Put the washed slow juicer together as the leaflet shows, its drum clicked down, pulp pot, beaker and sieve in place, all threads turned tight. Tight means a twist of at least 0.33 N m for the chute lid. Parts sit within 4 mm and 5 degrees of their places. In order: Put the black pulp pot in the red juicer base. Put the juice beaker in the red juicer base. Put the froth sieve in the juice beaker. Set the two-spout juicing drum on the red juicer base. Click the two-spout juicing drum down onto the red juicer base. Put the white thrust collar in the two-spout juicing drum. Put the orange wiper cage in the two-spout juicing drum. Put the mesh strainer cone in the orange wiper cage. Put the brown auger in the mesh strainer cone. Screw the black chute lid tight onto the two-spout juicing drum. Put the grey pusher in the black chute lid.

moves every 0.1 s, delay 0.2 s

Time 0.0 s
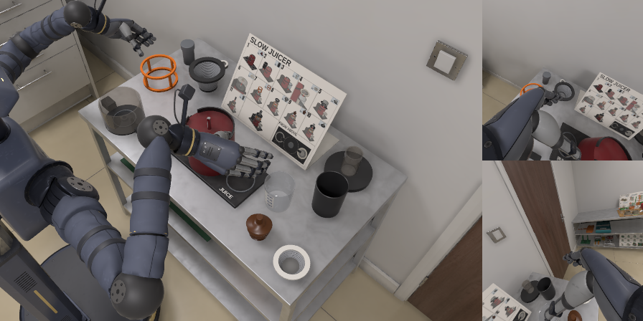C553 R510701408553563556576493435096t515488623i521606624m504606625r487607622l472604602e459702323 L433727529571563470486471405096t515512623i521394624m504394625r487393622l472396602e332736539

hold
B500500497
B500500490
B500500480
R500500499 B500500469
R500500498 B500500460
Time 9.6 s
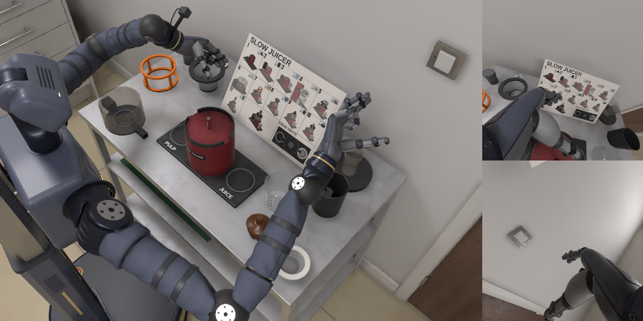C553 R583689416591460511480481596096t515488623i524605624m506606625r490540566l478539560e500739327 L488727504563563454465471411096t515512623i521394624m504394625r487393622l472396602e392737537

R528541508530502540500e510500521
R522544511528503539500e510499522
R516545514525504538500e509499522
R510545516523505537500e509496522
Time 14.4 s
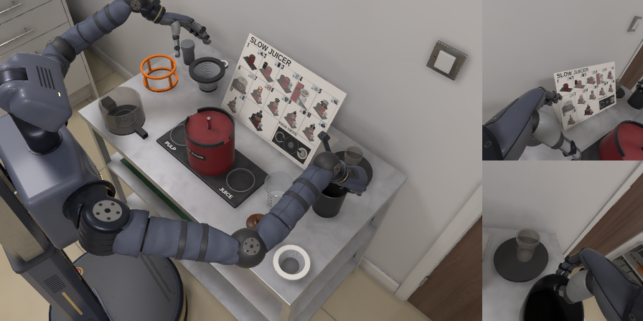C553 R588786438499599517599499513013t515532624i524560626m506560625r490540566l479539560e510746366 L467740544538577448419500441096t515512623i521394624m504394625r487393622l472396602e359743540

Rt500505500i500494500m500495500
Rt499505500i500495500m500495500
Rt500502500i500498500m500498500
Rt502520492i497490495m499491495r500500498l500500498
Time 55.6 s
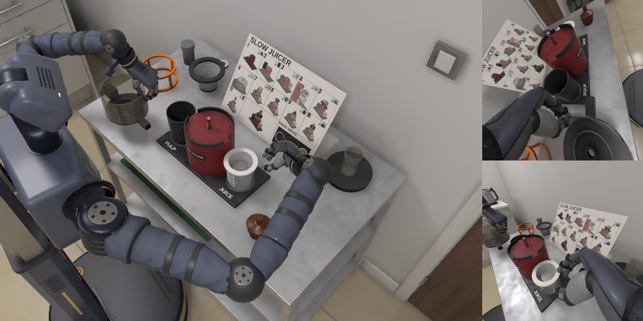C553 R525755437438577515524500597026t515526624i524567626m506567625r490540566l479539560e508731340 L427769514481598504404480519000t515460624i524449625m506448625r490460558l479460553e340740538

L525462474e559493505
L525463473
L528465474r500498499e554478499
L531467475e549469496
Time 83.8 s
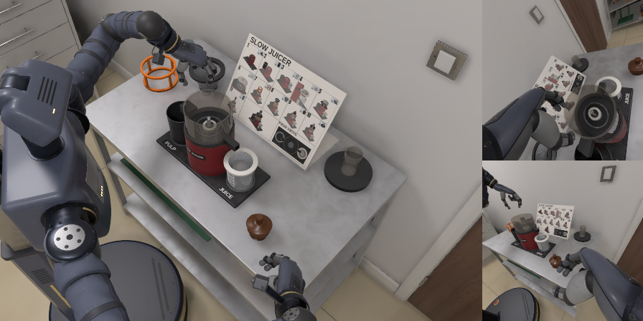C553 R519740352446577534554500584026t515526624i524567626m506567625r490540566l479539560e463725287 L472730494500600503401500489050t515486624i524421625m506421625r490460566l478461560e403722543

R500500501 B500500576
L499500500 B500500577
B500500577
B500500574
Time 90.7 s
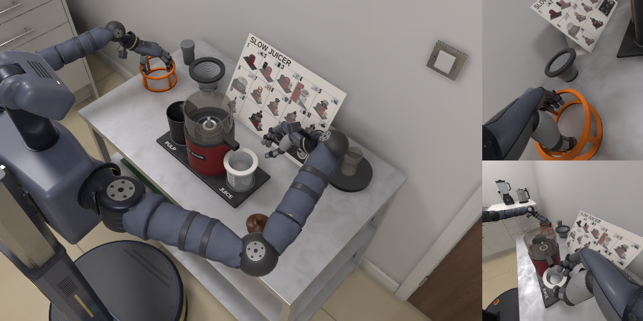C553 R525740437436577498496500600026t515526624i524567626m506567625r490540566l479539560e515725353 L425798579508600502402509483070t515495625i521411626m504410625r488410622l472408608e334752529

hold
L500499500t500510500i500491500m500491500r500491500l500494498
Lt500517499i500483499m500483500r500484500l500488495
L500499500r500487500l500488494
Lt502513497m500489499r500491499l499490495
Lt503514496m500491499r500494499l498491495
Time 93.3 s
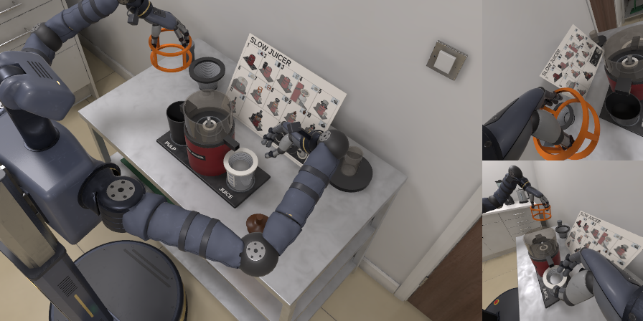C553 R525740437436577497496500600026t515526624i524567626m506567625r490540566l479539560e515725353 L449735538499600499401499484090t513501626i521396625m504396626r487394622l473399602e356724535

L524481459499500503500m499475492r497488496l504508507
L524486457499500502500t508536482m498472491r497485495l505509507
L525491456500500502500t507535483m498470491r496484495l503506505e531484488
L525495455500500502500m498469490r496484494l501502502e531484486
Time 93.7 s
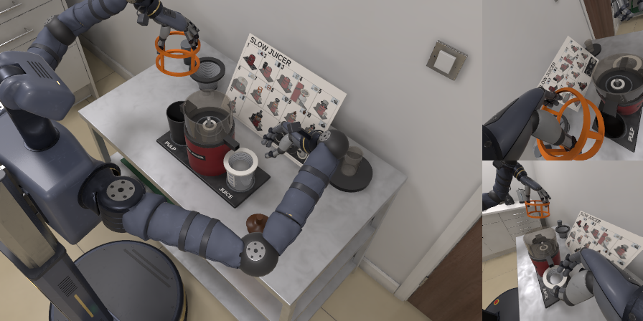C553 R525740437436577497496500600026t515526624i524567626m506567625r490540566l479539560e515725353 L459724521495600499402494484093t519506625i521396625m504402626r489398623l468387596e370716532

L525497455499500502500t505534483m498468489r496483494l501503502
L525499455499500502500m498467489l501504502
L525499455500500502500t506537483m498466488r495482493l501503502
L523500458m498466487r495482493
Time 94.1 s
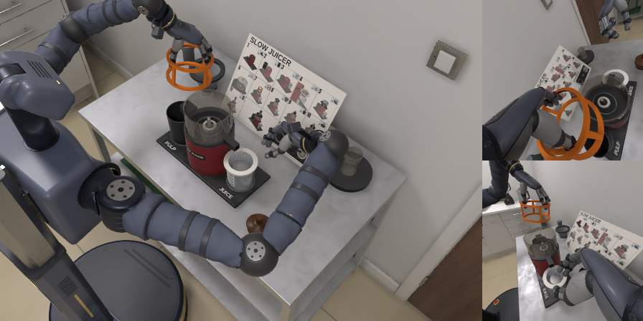C553 R525740437436577497496500600026t515526624i524567626m506567625r490540566l479539560e515725353 L469722502491600498402491483091t518503626i521396625m504400627r488397623l471393600e385710526

L520501464500500501500m498466486l500501501
L513507476t506538482m498467486r495483492l500501500
L507512488r495483492
L502510497r495483492
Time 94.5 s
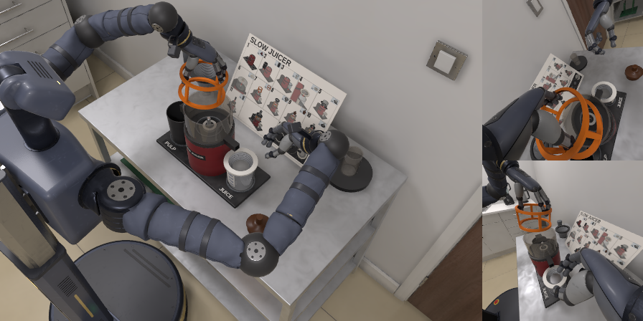C553 R525740437436577497496500600026t515526624i524567626m506567625r490540566l479539560e515725353 L480722484488599498402488483090t516501626i521396625m504397627r488395622l472396602e398706517

Lr495482493
hold
Lt509537482
Lt510537482
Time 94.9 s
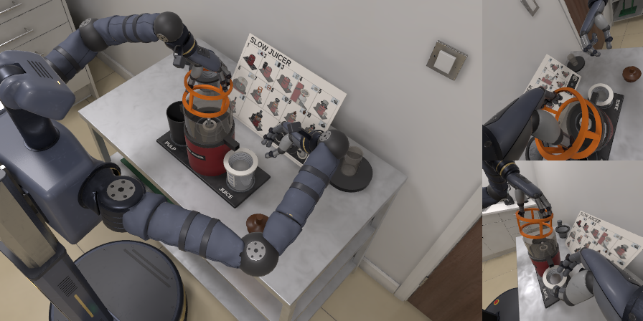C553 R525740438436577497496500600026t515526624i524567626m506567625r490540566l479539560e515725353 L482725481488599498402488483093t514503625i521396625m504396626r488394621l473399604e400708516

hold
hold
Lt509536483
L500500499500501501500t509535483
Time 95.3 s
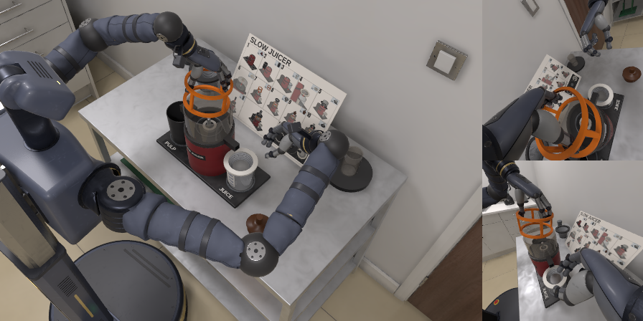C553 R525740437436577498496500600026t515526624i524567626m506567625r490540566l479539560e515725353 L482725481488599498402488484093t515503625i521396625m504395626r488392622l473399604e400708516

L500501499502502502500t508535484
L500502499504504503500r495485493
L499502499505504503500t507534484m499471487
L499503499504503503500t507535484
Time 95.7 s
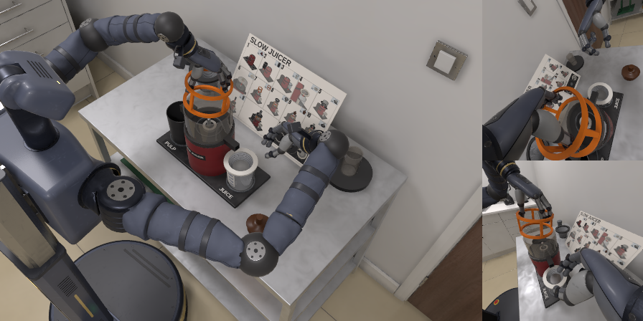C553 R525740437436577497496500600026t515526624i524567626m506567625r490540566l479539560e515725353 L482726481486599500402487485092t516502626i521396625m504395626r488392622l473399604e401707515

L500506499502502502500t507534485r495486494
L500508500t506534485m500472488
L501507501
L504505501t505535485r495487495
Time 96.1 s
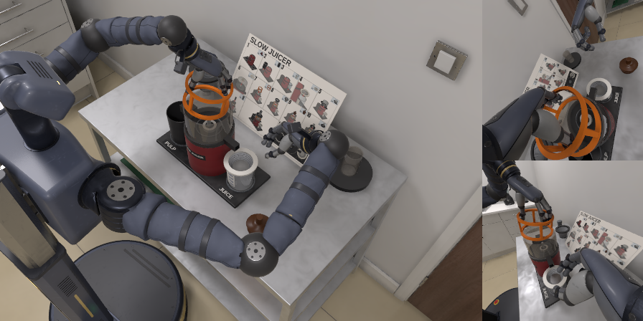C553 R525740437436577498496500600026t515526624i524567626m506567625r490540566l479539560e515725353 L481727480483598505402484489092t515502626i521396625m503394626r487392621l473399604e402707514

L507502500t505534485
L506501500501500498500r495488495
L500503500501500493500
L494507500501500488500r495488495e482509517
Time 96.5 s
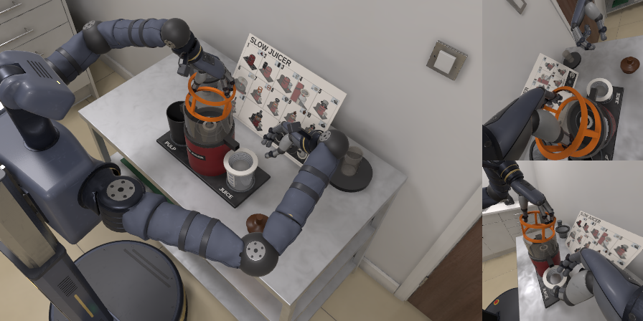C553 R525740437436577497496500600026t515526624i524567626m506567625r490540566l479539560e515725353 L483730481483598505402484489092t514501626i521396625m504394626r488392621l473399604e403708514

L492509501502500485500t505532486
L492509501502500487500l499497498
L495507500500500492500t505531486r495488495
L498506500t505531487
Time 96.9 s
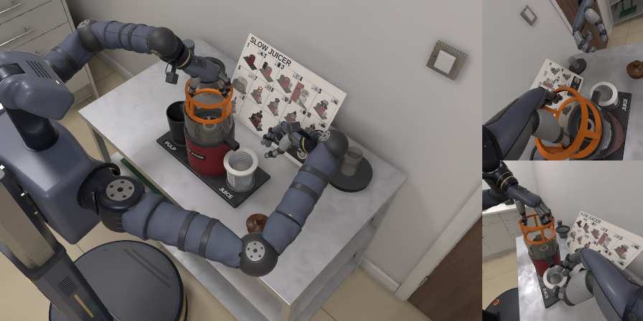C553 R525740437436577498496500600026t515526624i524567626m506567625r490540566l479539560e515725353 L481732480500600508401501489093t514503625i521396625m504395626r487392621l473399604e397711519

L497504500t505530487
L496504500t506530487
L498505500t507531487r496490496
L501504501m500471488
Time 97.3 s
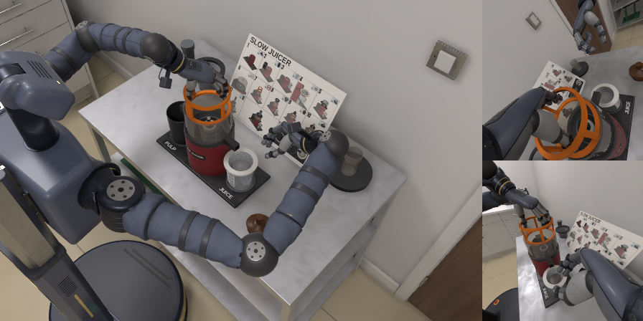C553 R525740437436577498496500600026t515526624i524567626m506567625r490540566l479539560e515725353 L480734480504600508401505489093t513502625i521396625m504394626r487391621l473399604e394714522

Lt508530488
Lt508530488r496491496
Lt509530488m501472488r496491497
hold
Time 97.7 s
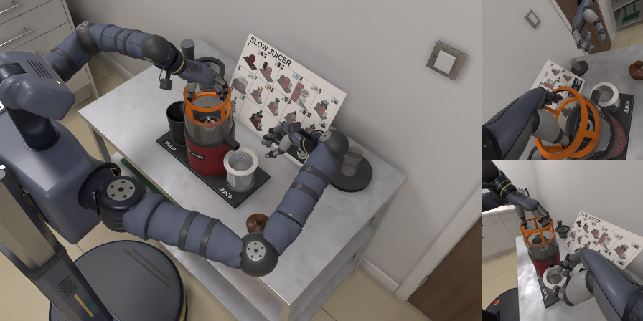C553 R525740437436577498496500600026t515526624i524567626m506567625r490540566l479539560e515725353 L480736480504600508401505489092t514501626i521396625m504393626r487391621l473399604e394715522

L500503500r496491497
L500513499t508531488r496492497
L499524499
L499530500t508530488
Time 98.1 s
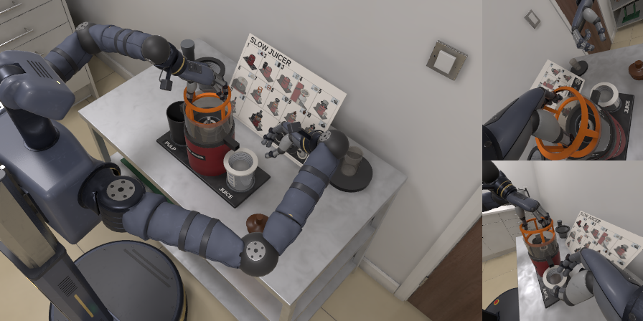C553 R525740437436577498496500600026t515526624i524567626m506567625r490540566l479539560e515725353 L480737480504600508401505489091t516500626i521396625m504394626r488392621l473399604e394715522

L500530501m500473488
L500527500t507531488r496493497
L500522499t505530488
L499516500t505529488
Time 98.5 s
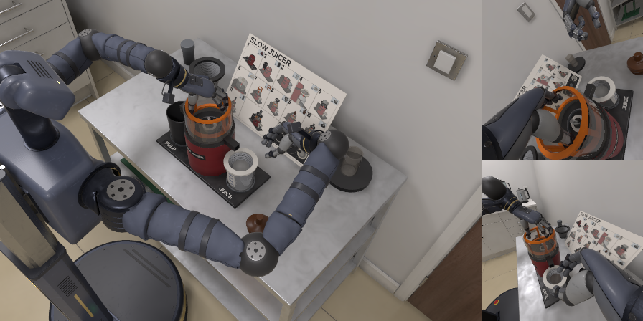C553 R525740438436577497496500600026t515526624i524567626m506567625r490540566l479539560e515725353 L480750480504600508401505489091t518501626i521396625m504393626r488392621l473399604e393722523

L500510500
L500505500t505528489r495494497
hold
Lr496494498
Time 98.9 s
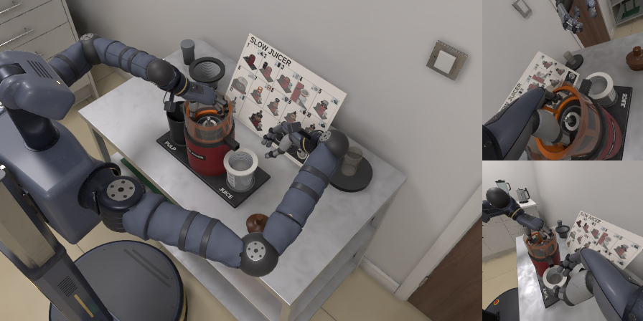C553 R525740437436577498496500600026t515526624i524567626m506567625r490540566l479539560e515725353 L480756480504600508401505489093t518502626i521396625m504393626r488392621l473399604e392727524

hold
Lt501509496i500506501m500495497r499505500l500506503
L499500500t499498498i500512501m500509500r500513500l500511505
Lt498496498m500511500r500513501
Lt498494500i500506499m500513501r501514501
Lt499496499i500500499m500511500r501506500
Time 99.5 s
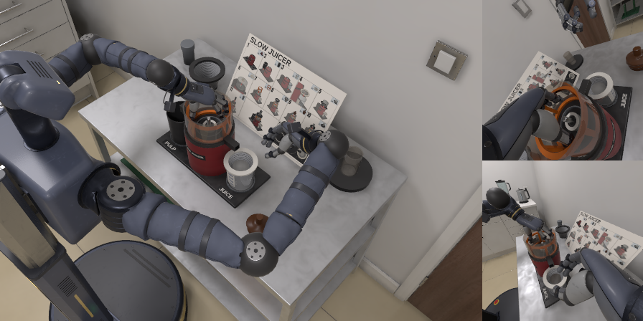C553 R525740437436577498496500600026t515526624i524567626m506567625r490540566l479539560e515725353 L480756480504600508401505489090t517503625i521403627m504395625r486397621l473405607e392727524

Lt499498498i500502499m500505500r500505500
Lt500500499i500503500m500504500r500502500
Lt500499500i500501500
Lt500501500i500502500
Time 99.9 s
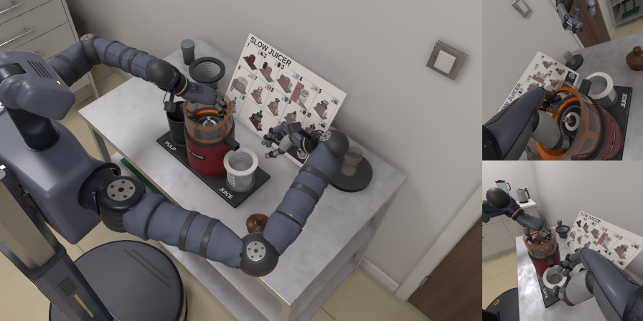C553 R525740437436577498496500600026t515526624i524567626m506567625r490540566l479539560e515725353 L480756480504600508401505489069t515493625i521410625m504410625r487410622l473410609e392727524

L500497500t500502500
L500489500
Re501500500 L499480499e502484499
L499471499
L499465499
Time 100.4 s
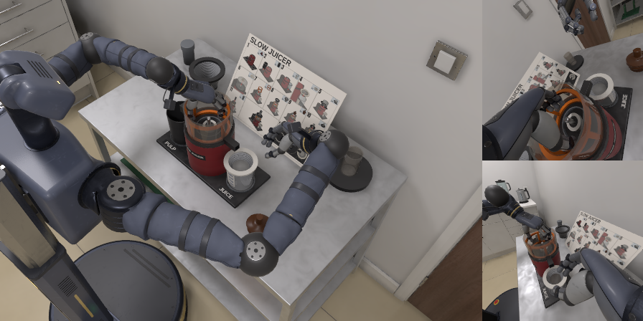C553 R525740437436577497496500600026t515526624i524567626m506567625r490540566l479539560e515725353 L480754480504600508401505489068t515494625i521412625m504412625r487411622l473410609e392726523

L499464499
L500467500
L500475500
L500483500
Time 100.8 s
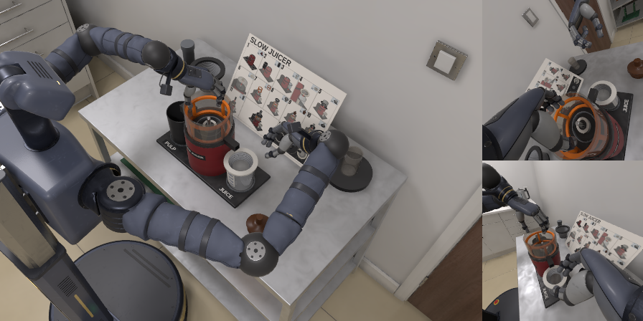C553 R525740437436577498496500600026t515526624i524567626m506567625r490540566l479539560e515725353 L480738480504600508401505489068t515495625i521412625m504412625r487411622l473410609e393717522

L500491500
hold
L499500500
hold
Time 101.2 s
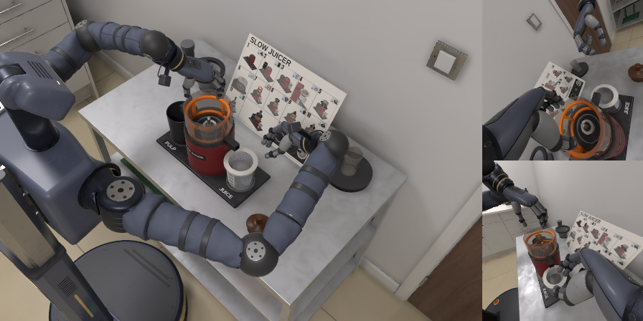C553 R525740437436577498496500600026t515526624i524567626m506567625r490540566l479539560e515725353 L480732479504600508401505489068t515495625i521412625m504412625r487411622l473410609e394713521

Li500499500
Lt500503500i501496501m500498500r500503500
Lt500508500i502490500m500493500r500522494l501510502
Lt500514499i502489500m501487500r501540477l505537495
L500500500t500514499i502489499m502485500r502543454l507551471
Lt500510499i501491499m502489500r502526453l504537453
Lr502509469l501513458
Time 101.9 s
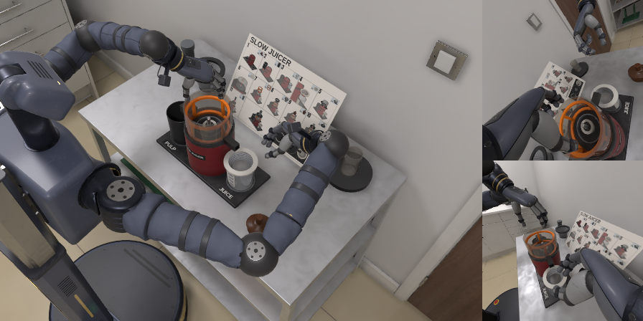C553 R525740437436577498496500600026t515526624i524567626m506567625r490540566l479539560e515725353 L480732479504600508401505489084t515502624i522403626m504405626r487434615l475425612e394713521

Lr501501489l500499480
Lr500499497l500498492
L499500503t500494501i500506500m500506499r500499498
L497500513500498500500t500486501i500512500m500512499l500499497
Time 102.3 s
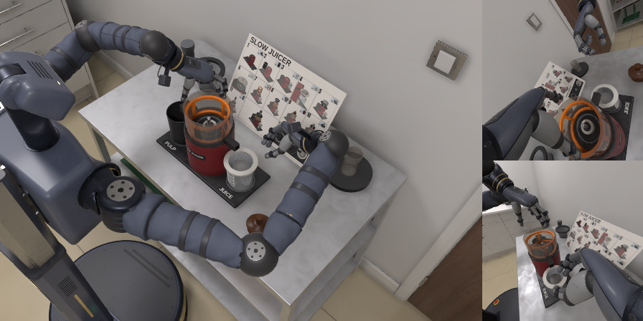C553 R525740437436577498496500600026t515526624i524567626m506567625r490540566l479539560e515725353 L480732479504600508401505489096t515512623i523396625m506394626r490460568l478462564e394713521

L494501525500497499500t500484501i500512500m500511500
L491504538500496499500t500487500i501511500m500513500
L489507546499495499500t500488500i501513500m500513500
L489512549499494498500t500493500i500513500m500512500
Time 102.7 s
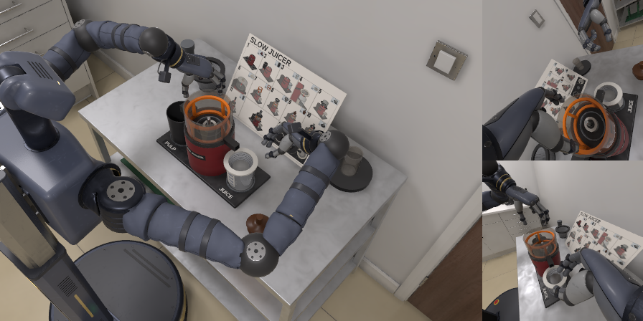C553 R525740437436577498496500600026t515526624i524567626m506567625r490540566l479539560e515725353 L479732483504600508401505487084t515502624i523405625m506402625r490459566l478461560e391714523

L489517550499494498500t500493500i500505500m500510500e470513514
L489523548499494498500t500496500i500504500m500505500
L489527546500494498500t500496500m500504500
L489530545500494499500t500499500i500501500m500501500
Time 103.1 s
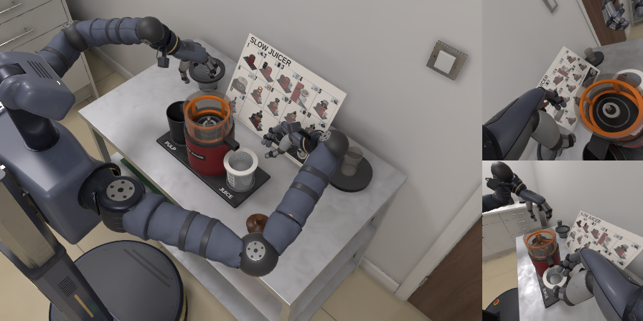C553 R525740437436577498496500600026t515526624i524567626m506567625r490540566l479539560e515725353 L474737506506600507403507478055t515489624i524420625m506419625r490459566l478461560e379720530

L490531544500494499500t501487499i499507500m500507499r500500498l500500498
L490532543499494498500t500498500i500501500m500501500r500501500l501500500
L490532543500494498500m500499500
L490532544500494498500i500497500r500500501l500500501
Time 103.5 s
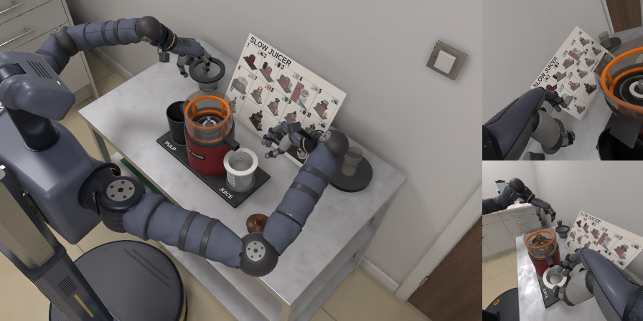C553 R525740437436577498496500600026t515526624i524567626m506567625r490540566l479539560e515725353 L469750525507599507405509469046t515484624i524423625m506423625r490459566l478461559e368728533

L490532543500494498500
L490532543500494498500
L490531542500494498500t500501500e487512499
L491529539499494498500e491509499
